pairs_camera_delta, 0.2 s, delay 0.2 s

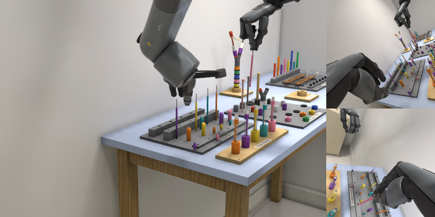R 280 -197 1404, -4 96 26, -98 1 -18, 0, tips 16 38 124, 24 49 124, 6 44 72, -13 40 64. L 59 -32 1129, 11 68 72, 9 72 -69, 14, tips 17 -32 124, 25 -62 124, 6 -62 125, -14 -63 121. Camera 491, -1 -96 -28

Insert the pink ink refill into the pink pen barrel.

R: position x=+66 y=+18 z=+4 rotation rx=-0.6 ry=-1.3 rz=-0.1 thumb thumb_x=+2 thumb_y=+6 thumb_z=-1 index index_x=+0 index_y=-1 index_z=-1 middle middle_x=+0 middle_y=+0 middle_z=+1 ring ring_x=+0 ring_y=+0 ring_z=+0 | L: position x=+0 y=+0 z=+0 grip=-1 thumb thumb_x=+0 thumb_y=+0 thumb_z=-1 index index_x=+0 index_y=+0 index_z=+1 middle middle_x=+0 middle_y=+0 middle_z=+0 ring ring_x=+0 ring_y=+0 ring_z=+0
